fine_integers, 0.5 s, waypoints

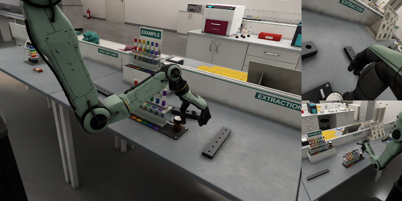R 616 -125 76, 0 0 -100, 72 -69 1, 55, tips 14 18 149, 31 92 150, 8 92 149, -13 48 79. Base. Camera -92 -591 587, 61 65 -45, 75 -66 5
61629,-12486,7588,28841,12314,25,5526,1414,1789,14853,3103,9215,14977,830,9235,14943,-1341,4810,7950,0,0,0

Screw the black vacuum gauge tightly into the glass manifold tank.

60046,-11997,7393,28865,12271,17,6335,2481,1042,14937,3098,9183,14974,826,9200,14938,-1344,4877,7912,6,0,-2
